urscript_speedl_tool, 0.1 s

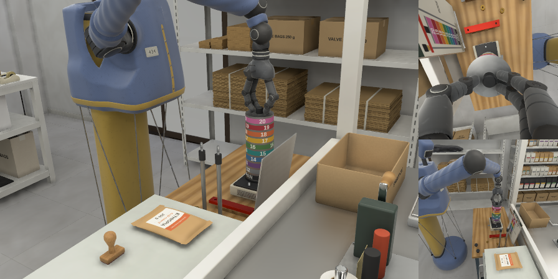R 168 459 1501, -1 100 0, -66 0 75, 33, tips 0 -29 176, 15 27 178, -15 26 177. Base. Camera 1556, -1 36 93, 100 4 0

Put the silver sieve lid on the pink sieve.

speedl(in_tool([0.000, 0.000, 0.000, 0.00, 0.00, 0.00]), a=5)
rq_move(186)
set_thumb([0.000, 0.000, 0.000])
set_index([0.000, 0.000, 0.000])
set_middle([0.000, -0.009, -0.004])
set_base([0.000, 0.000, 0.00])
